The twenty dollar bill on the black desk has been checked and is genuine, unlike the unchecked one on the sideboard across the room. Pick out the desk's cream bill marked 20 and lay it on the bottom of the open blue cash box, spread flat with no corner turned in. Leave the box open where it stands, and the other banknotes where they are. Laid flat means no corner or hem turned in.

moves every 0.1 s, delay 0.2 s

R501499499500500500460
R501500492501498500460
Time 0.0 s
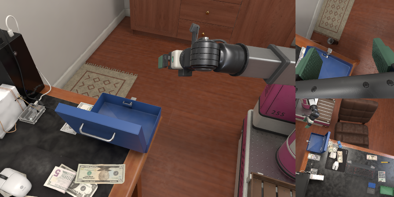C547 R523622406469567567595524520094e562596377

R501502481501494499460
R500505469502489498460
R500508458503485498460
R501509452504483498469
R501509449504482497500
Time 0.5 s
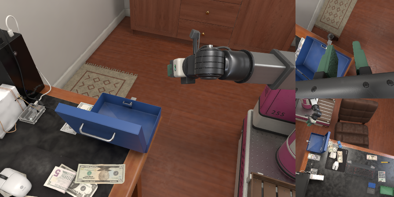C547 R523625394461566564592521534014e566599368

R500509449503482497500
R500510449503483498500
R501510449504483498500
R501510448505482498500
R501509447505482498500
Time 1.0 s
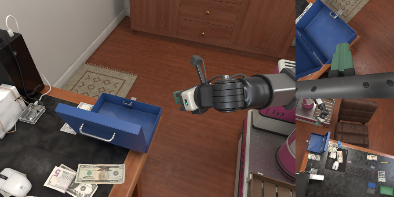C547 R523630370446564555579514560000e572603353

R501510446505482498500
R501510446505483498500
R501510447505483498500
R500510447505483498500
R498511447505483499500
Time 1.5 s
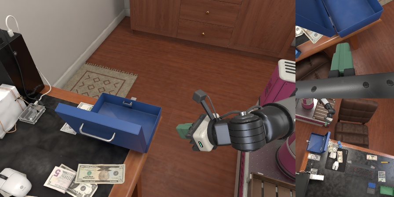C547 R524636342433561542556505583000e578610334

R492513448505484499500
R486514451505485498500
R476515457506487498500
R466516465506489499500
R458515478506491499500
